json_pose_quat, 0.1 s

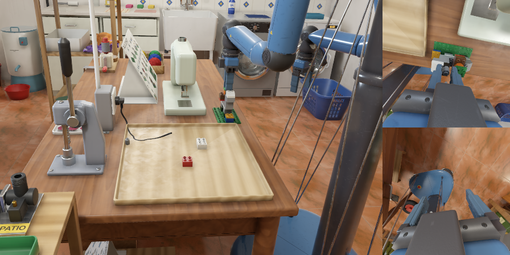R 253 -222 882, 0 0 -100, 0 -100 0, 94. L 409 79 906, 0 0 -100, 79 -61 0, 25. Base. Camera -458 1115 1353, 65 -63 -43, -68 -73 4
{"right": {"position": [0.253, -0.222, 0.882], "rotation": [0.000, -1.000, 0.000, 0.000], "gripper": 0.094}, "left": {"position": [0.409, 0.079, 0.906], "rotation": [0.002, -0.897, -0.442, 0.001], "gripper": 0.025}, "base": [0.000, 0.000, 0.000]}

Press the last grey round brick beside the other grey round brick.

{"left": {"position": [0.409, 0.081, 0.925], "rotation": [0.000, -0.897, -0.442, 0.001]}}
